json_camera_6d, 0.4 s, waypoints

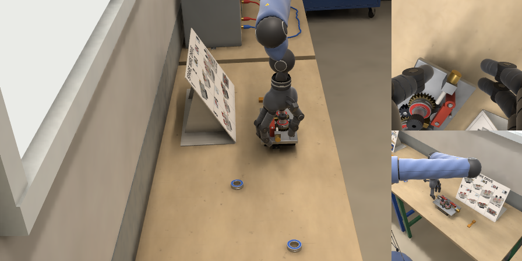R 266 14 1906, 4 84 55, -92 25 -31, 66, tips 0 -45 176, 15 43 178, -15 44 178. Base. Camera 1124, -8 -85 -52
{"arm": {"position": [0.266, 0.014, 1.906], "rotation": [0.390, 0.488, -0.781, -0.920, 0.247, -0.305], "gripper": 0.066, "thumb": [0.000, -0.045, 0.176], "index": [0.015, 0.043, 0.178], "middle": [-0.015, 0.044, 0.178]}, "base": [0.000, 0.000, 0.000]}

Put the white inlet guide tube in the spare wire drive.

{"arm": {"position": [0.265, -0.029, 1.876], "rotation": [0.390, 0.489, -0.780, -0.920, 0.247, -0.305], "gripper": 0.071, "thumb": [0.000, -0.047, 0.176], "index": [0.015, 0.046, 0.178], "middle": [-0.015, 0.046, 0.178]}, "base": [0.000, 0.000, 0.000]}
